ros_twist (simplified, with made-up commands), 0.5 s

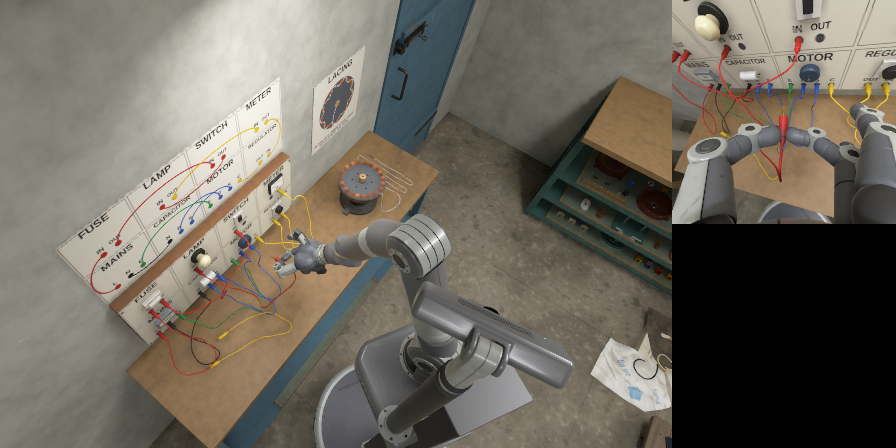R 514 267 1104, 46 59 -67, 60 -76 -26, 5, tips 0 -16 158, 30 95 176, 0 12 161, -30 95 176. Base. Camera -119 443 2381, 47 -26 -85, -38 -92 7

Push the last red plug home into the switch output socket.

twist: {linear: {x: 0.107, y: 0.020, z: -0.016}, angular: {x: 0.46, y: -0.07, z: -0.40}}
gripper: {position: 0.000}
thumb: {thumb_x: 0.000, thumb_y: 0.000, thumb_z: 0.000}
index: {index_x: 0.000, index_y: 0.000, index_z: 0.000}
middle: {middle_x: 0.000, middle_y: 0.000, middle_z: 0.000}
ring: {ring_x: 0.000, ring_y: 0.000, ring_z: 0.000}
cmd_vel: {linear: {x: 0.000, y: 0.000}, angular: {z: 0.000}}
